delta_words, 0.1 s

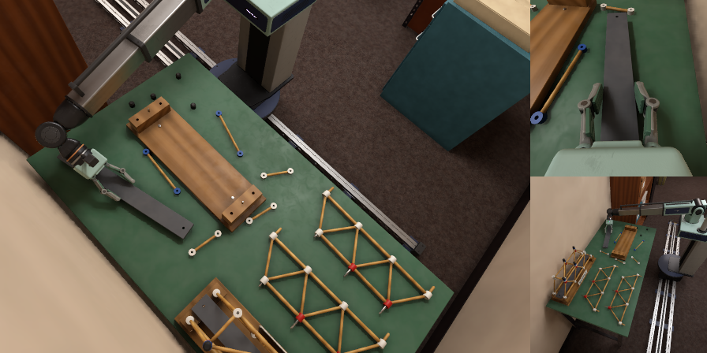R -296 980 344, 72 54 -43, -51 0 -86, 51. Base. Camera 1012, 12 92 38, 99 -12 0

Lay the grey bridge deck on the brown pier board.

R right 17 up 46 away 10 cw 1 close 10
